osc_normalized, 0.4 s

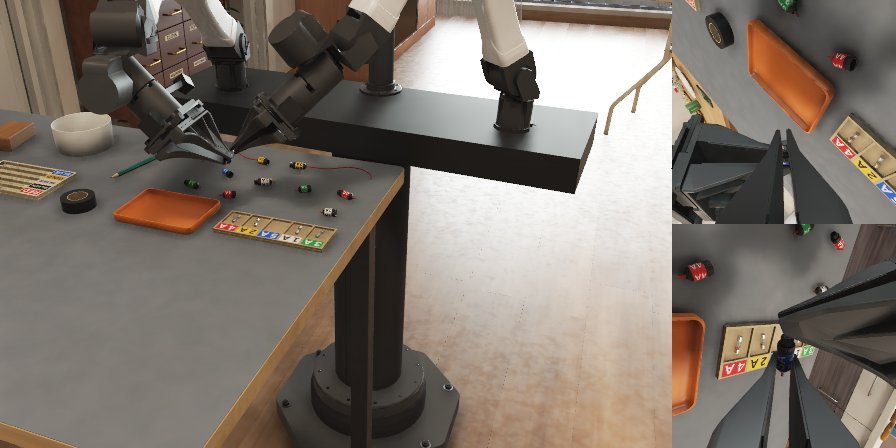R 457 -57 897, -12 69 -71, -19 69 70, 11. L 421 -59 896, 60 -53 -60, -24 59 -77, 5. Camera 1266 514 1311, -79 -38 -48, -42 91 -1

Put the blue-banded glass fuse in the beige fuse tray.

[-0.007, 0.003, -0.010, 0.006, 0.013, -0.002, 0.98, -0.007, 0.002, -0.008, 0.007, 0.009, -0.001, 1.00]
